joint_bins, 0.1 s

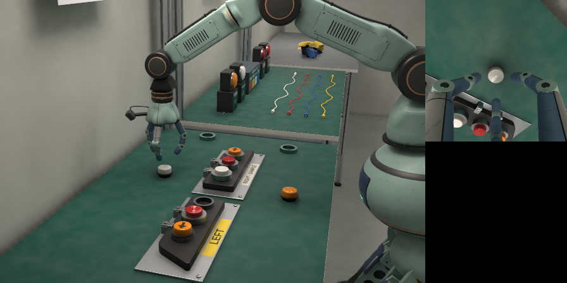R joints -4 53 64 0 56 91, 627 49 877, 0 0 -100, 5 -100 0, 60, tips 0 -38 146, 33 19 146, -32 19 146. Torso joints 291. Base. Camera 160 1222 1368, 25 -91 -34, -96 -27 1

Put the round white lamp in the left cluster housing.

128 130 129 128 125 128 80 128 128 128 128 128 128 128 128 128 128 128 128 128
